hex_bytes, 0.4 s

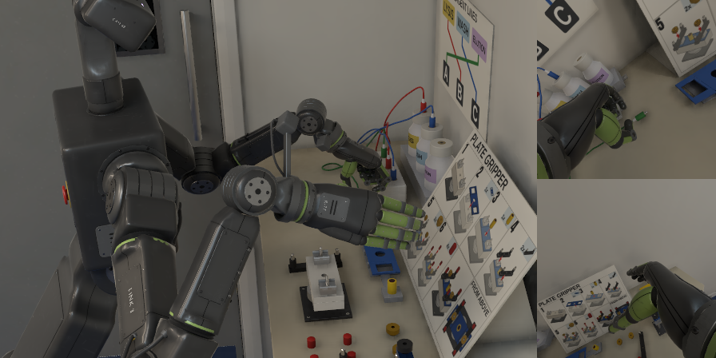R 129 623 1085, 50 54 68, 83 -5 -56, 96, tips 15 -12 123, 21 106 124, 4 106 125, -13 107 122, -28 104 102. L 166 914 1661, 7 99 -8, -100 7 -2, 11, tips 17 -28 106, 17 -66 108, 6 -43 75, -10 -40 66, -21 -39 60. Base. Camera 967, -3 46 89, 100 6 0

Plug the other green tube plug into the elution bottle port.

8008008008008008000008008008008008008008008008008008008008008008008108429557059D5716E1C800800800800800800800800800800800800800800800800800800
